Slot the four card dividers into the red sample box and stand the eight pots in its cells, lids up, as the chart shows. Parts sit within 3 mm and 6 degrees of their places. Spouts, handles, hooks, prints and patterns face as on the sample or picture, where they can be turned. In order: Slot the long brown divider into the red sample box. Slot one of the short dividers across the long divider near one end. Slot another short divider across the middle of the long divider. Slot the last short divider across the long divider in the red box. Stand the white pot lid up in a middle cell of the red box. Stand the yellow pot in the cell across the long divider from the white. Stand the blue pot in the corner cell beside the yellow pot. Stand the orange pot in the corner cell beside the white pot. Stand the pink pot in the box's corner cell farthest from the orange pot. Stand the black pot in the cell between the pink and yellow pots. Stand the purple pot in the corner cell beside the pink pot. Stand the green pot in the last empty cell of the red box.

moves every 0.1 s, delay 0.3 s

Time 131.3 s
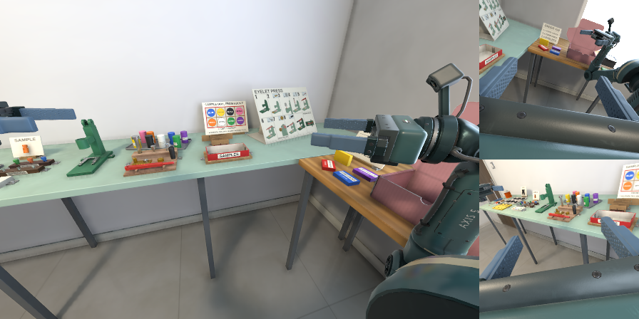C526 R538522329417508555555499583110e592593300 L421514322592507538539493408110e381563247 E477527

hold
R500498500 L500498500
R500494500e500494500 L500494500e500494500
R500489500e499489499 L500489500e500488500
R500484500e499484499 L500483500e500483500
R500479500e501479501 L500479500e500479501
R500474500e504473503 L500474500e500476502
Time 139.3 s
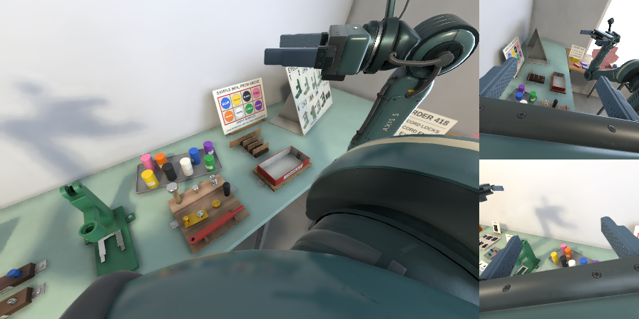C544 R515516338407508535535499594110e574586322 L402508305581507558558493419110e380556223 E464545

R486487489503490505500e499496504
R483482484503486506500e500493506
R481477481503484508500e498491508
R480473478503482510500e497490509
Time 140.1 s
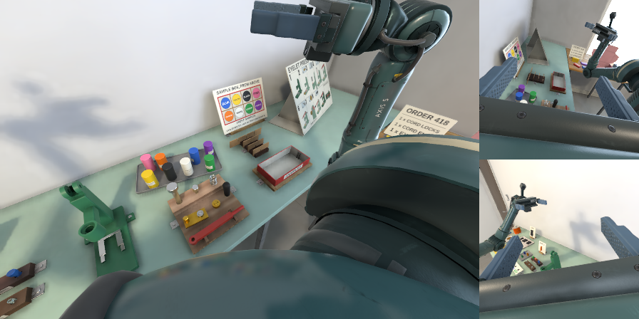C544 R503502326400491503503496600110e573582326 L402508305581507558558493419110e380556223 E464545

R488460487489479517500e497485510
R489460497486482516500e496485511
R488461508482486515500e495484511
R486464520478490514500e498483509
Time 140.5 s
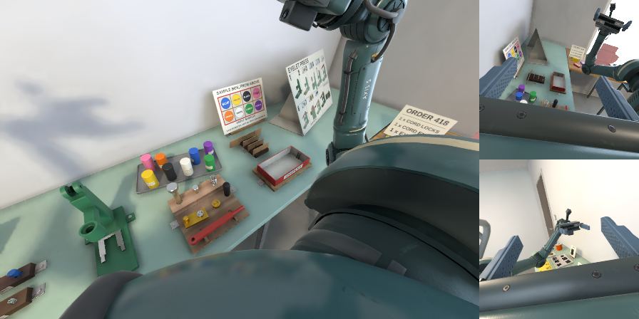C544 R496484316412464469466503594110e571573332 L402508305581507558558493419110e380556223 E464545

R484470533475494512500e500483507
R480478545473498510500e500483507
R477488554472503507500e501483506
R476498560472507503500
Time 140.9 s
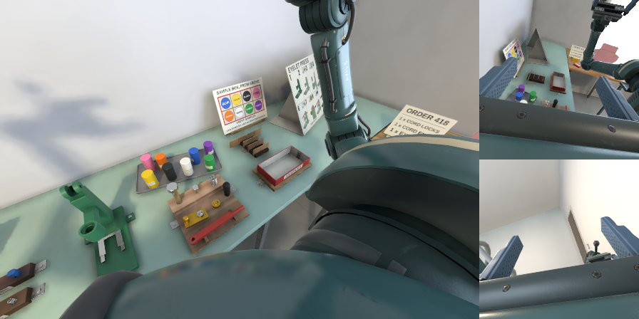C544 R489468325427438472449523583110e570566337 L402508305581507558558493419110e380556223 E464545

R477508564472510501500e504483504
R479518566473513499500e503485503
R482527565475514496500e504486502
R488532561477515495500e504485502
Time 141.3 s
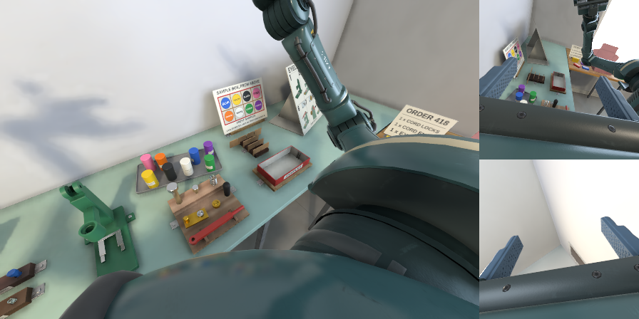C544 R479466351431428508454553571110e570558339 L402508305581507558558493419110e380556223 E464545

R493536555479516494500e505488501
R497536547481514494500
R500533540484513494500
R502529531488511494500
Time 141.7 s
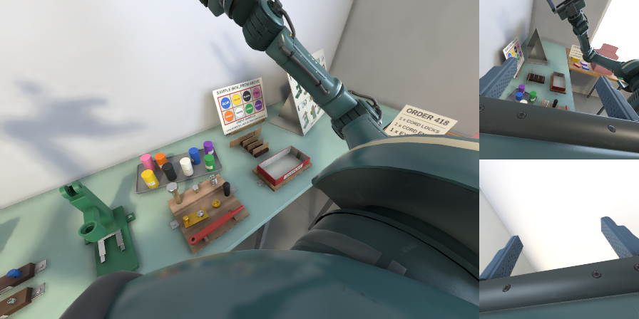C544 R473478375432441543470576558110e571553340 L402508305581507558558493419110e380556223 E464545

R503523523491508495500e504492500
R503516515493505497500
R502508508496503498500
hold
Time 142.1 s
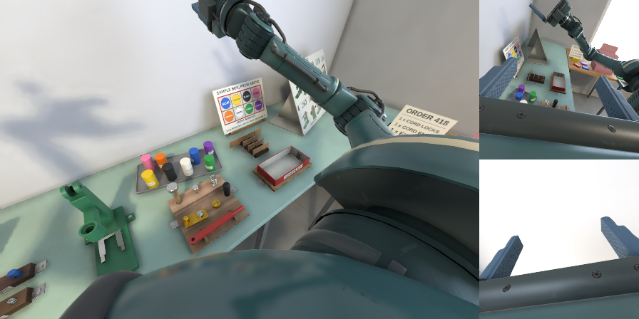C544 R473493392438460567489590543110e572550340 L402508305581507558558493419110e380556223 E464545

hold
hold
R501502501500501500500
R501508506498504497500
R501520513496507493500
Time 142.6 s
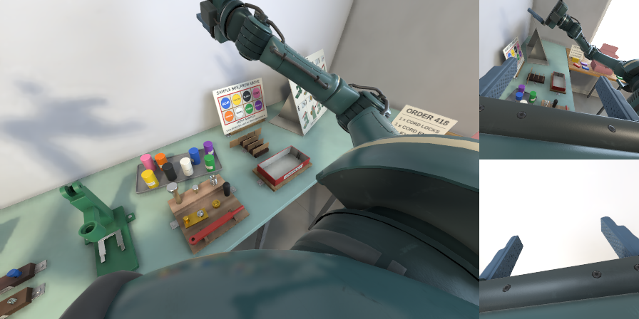C544 R474495394439464570492591540110e573549340 L402508305581507558558493419110e380556223 E464545

R502533519493511488500e497501501
R505547524490515482500e494501502
R507561525487516476500e494501502
R511572521484516470500e494502502
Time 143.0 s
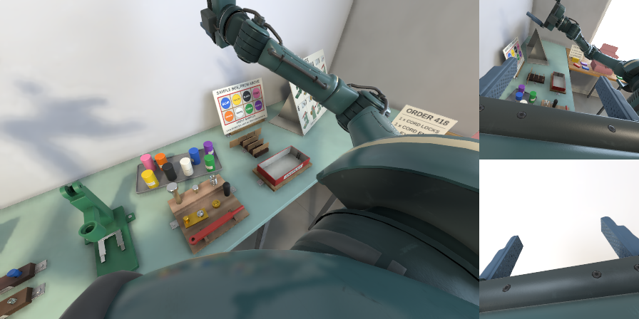C544 R475501398443471577502593536110e572549340 L402508305581507558558493419110e380556223 E464545

R517582515481516464500
R524585507478514461500
R535587502471514466500
R545583495465516474500
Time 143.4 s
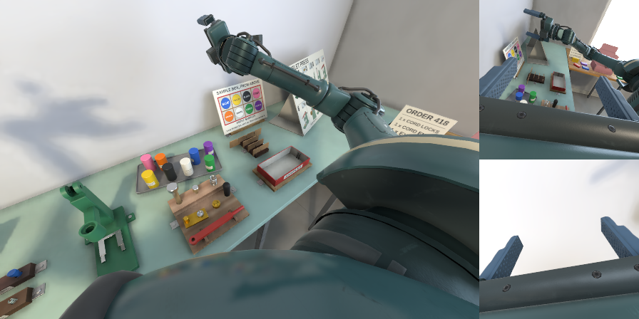C544 R480535409463516592552585506110e569550341 L402508305581507558558493419110e380556223 E464545

R548575485465517477500e495498502
R546561476467515479500e496496502
R540544473471511482500e498498501
R533532474475508484500e497499501
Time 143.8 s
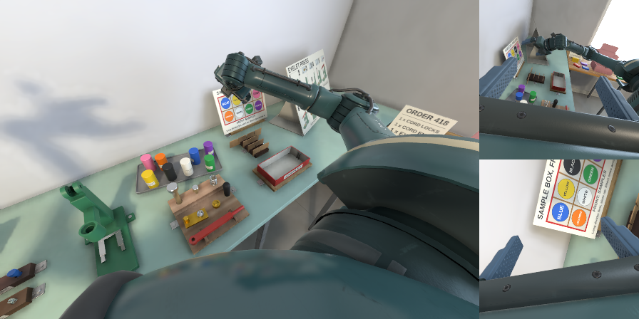C544 R496568407497562578578550463110e568550342 L402508305581507558558493419110e380556223 E464545

R524521478481506488500e497500501
R515511486489504493500e497500501
R507505493495502497500
hold
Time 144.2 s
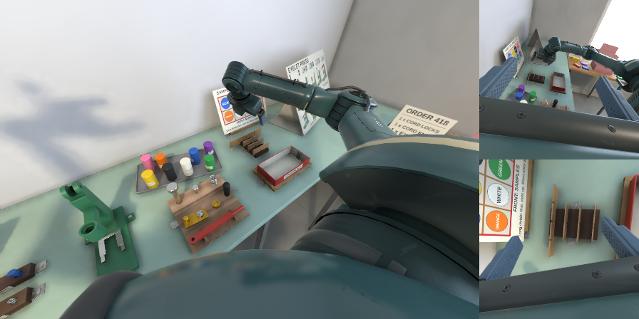C544 R513587395528586543578505438110e566549342 L402508305581507558558493419110e380556223 E464545

hold
R499500501500500500460
R499504504501501499460
R498509509501503499460
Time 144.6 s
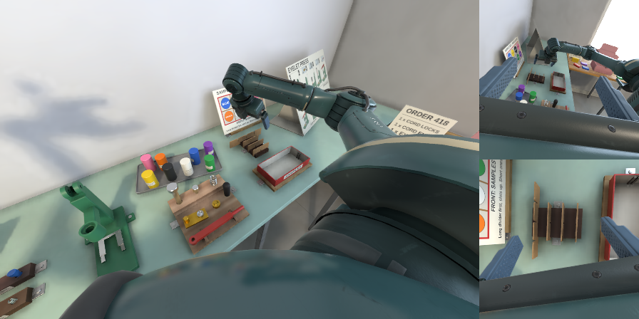C544 R515588393532587539577500437110e566549342 L402508305581507558558493419110e380556223 E464545

R496518517502506498460
R494527525503508496460
R492533530504510495460
R491535531505510496460
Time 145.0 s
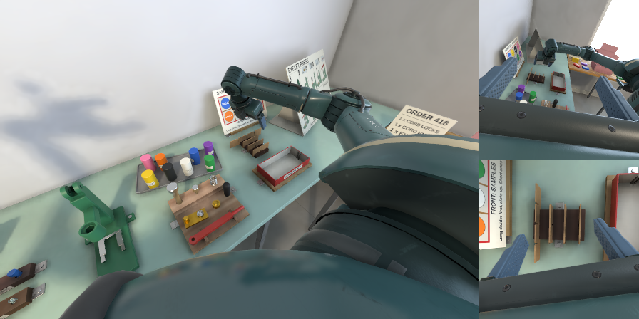C544 R515591396534586538575500434088e564550343 L402508305581507558558493419110e380556223 E464545

R492535528504509496460
R494531522503507497460
R496524513503504498500
R498516506502502499500
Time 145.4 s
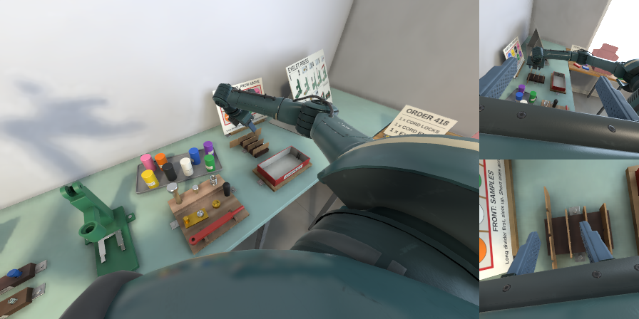C544 R511606409545581537564499424052e549555344 L402508305581507558558493419110e380556223 E464545

R500507502
R500502501
hold
R500500500
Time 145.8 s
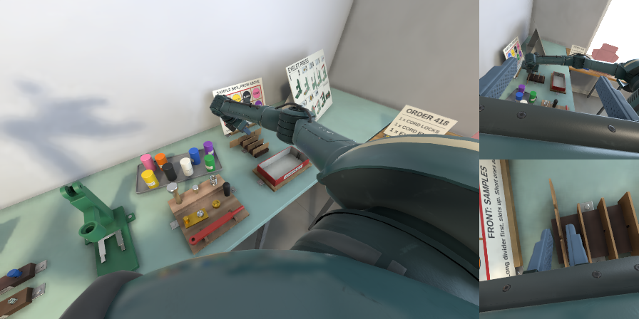C544 R510615414550579536559499420016e536559343 L402508305581507558558493419110e380556223 E464545

hold
R500503500
R500507501500500501500
R500510501
R500511500
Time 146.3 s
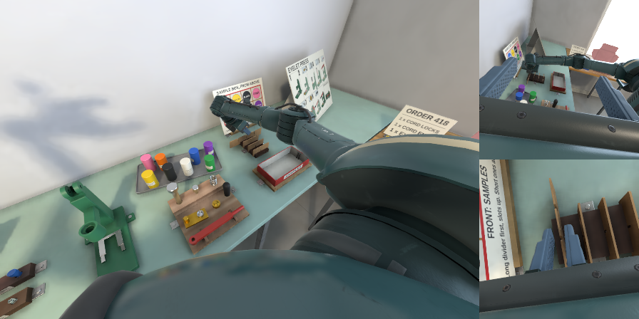C544 R510615414550579537560500420016e536559343 L402508305581507558558493419110e380556223 E464545

R499510500
R500507500
R500504500
hold
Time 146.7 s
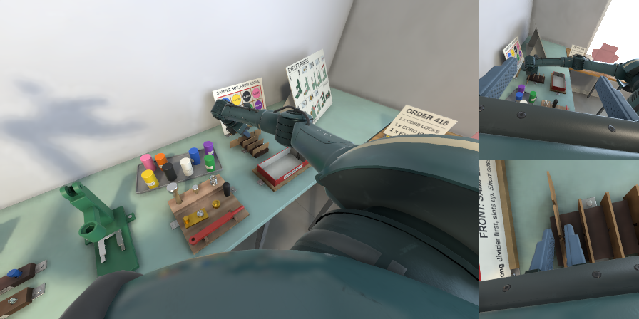C544 R510620414549579537560500420016e535561343 L402508305581507558558493419110e380556223 E464545

hold
R500500500500500500484
hold
hold
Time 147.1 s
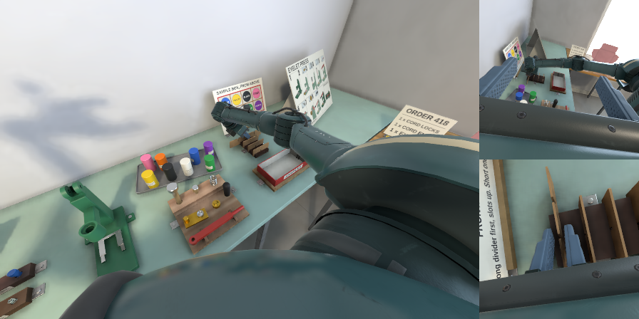C544 R510621414549579537560500420016e535562342 L402508305581507558558493419110e380556223 E464545

hold
R500499500
R500493500
R500486500
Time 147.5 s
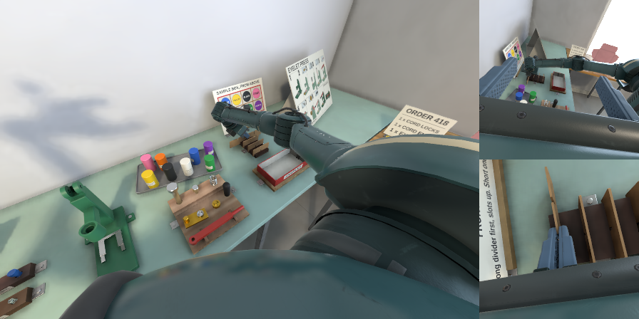C544 R510621414549579536560500420002e535562342 L402508305581507558558493419110e380556223 E464545

R500474500
R502467497500500501500
R514474484e535489504
R526485470
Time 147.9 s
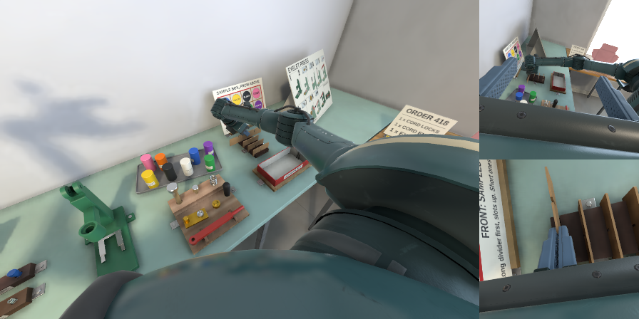C544 R510615414549579537560500420002e537559343 L402508305581507558558493419110e380556223 E464545

R533494463499500500500
R535499460
R534502459499500501500
R534502459
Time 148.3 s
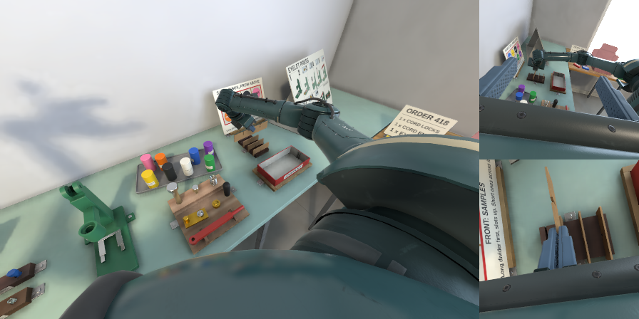C544 R519606403548580537560501420002e556556343 L402508304581507558558493419110e380556223 E464545

R535501459
R535501459498501500500
R532502462
R528503467499501501500
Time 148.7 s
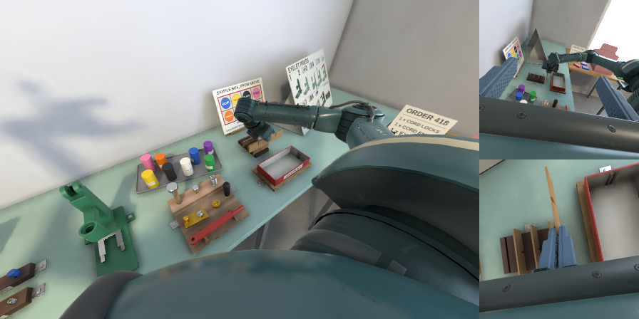C544 R533606387547580537561501420002e573555339 L402508305581507558558493419110e380556223 E464545

R518506478
R510509489
R504507496
hold
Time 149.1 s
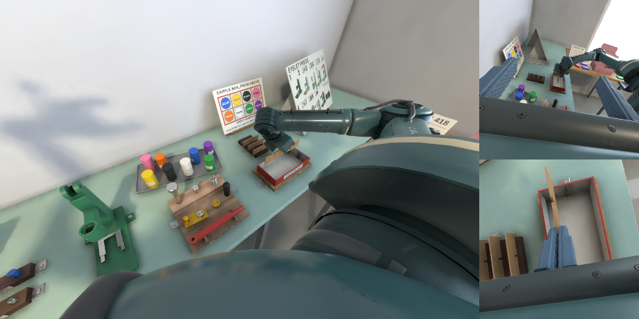C544 R546607372546581536560501420002e589550331 L402508305581507558558493419110e380556223 E464545

R500500500
hold
hold
R500501498
R499502496499500499500
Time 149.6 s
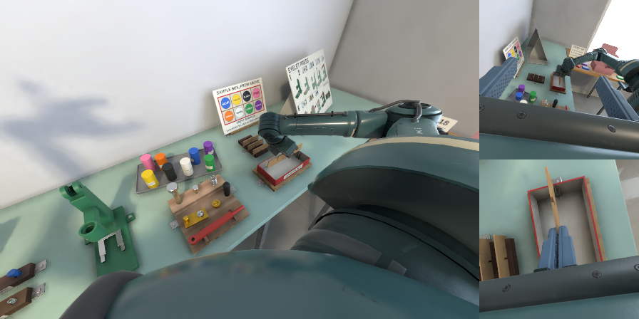C544 R547609370547581535560500420002e592549329 L402508305581507558558493419110e380556223 E464545

R500503496
R500504498
R500504499
R500503500
R501502501
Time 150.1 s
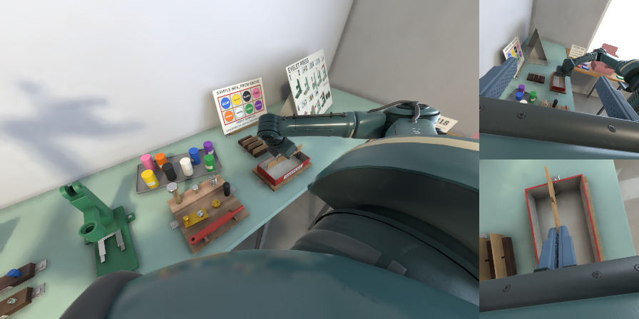C544 R547610369547581534560499420002e591550329 L402508305581507558558493419110e380556223 E464545

R501502500501500499500
R500503500
R499504499501500498500
R499504499
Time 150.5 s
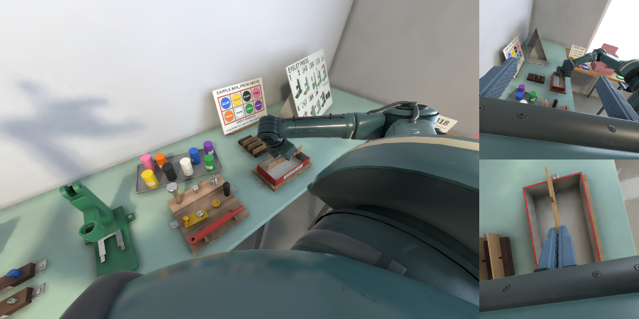C544 R547611369547581534560499420002e591550329 L402508305581507558558493419110e380556223 E464545

R499504500501500499500
R500505500
R500505500
R500505500
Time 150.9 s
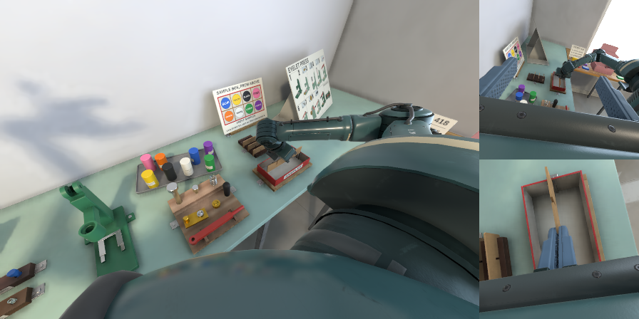C544 R547613368549579536560499420002e590552330 L402508305581507558558493419110e380556223 E464545

R500506500
R500506500
R500505500
R500505500
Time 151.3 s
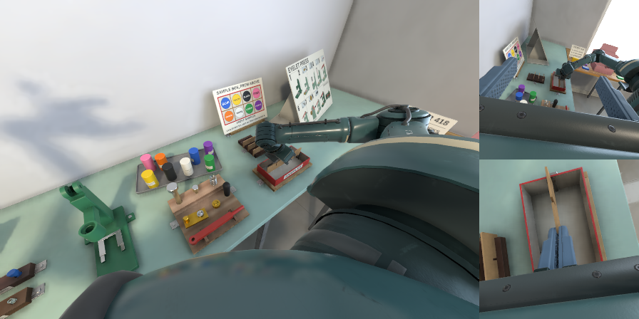C544 R547615368550579536560499420002e590553330 L402508305581507558558493419110e380556223 E464545

R500506500
R499506500e498499502
R499506500
R500505500
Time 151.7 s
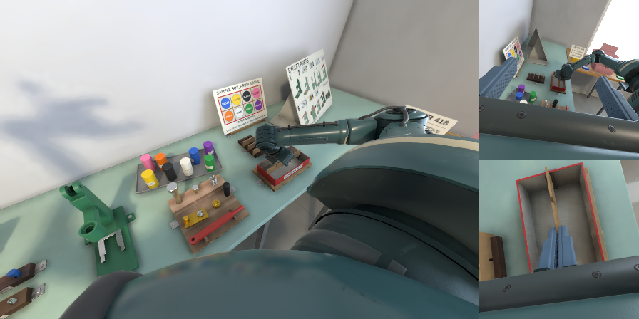C544 R547618368550579536560499420002e589553330 L402508305581507558558493419110e380556223 E464545

R501505499
R500505499
R500504500
hold
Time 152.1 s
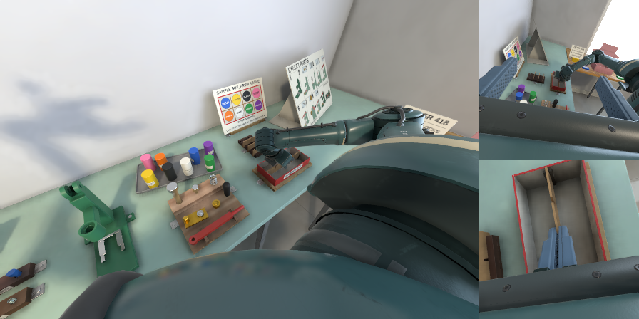C544 R547620368550579536560499420002e589553330 L402508305581507558558493419110e380556223 E464545

hold
R500500500
hold
hold
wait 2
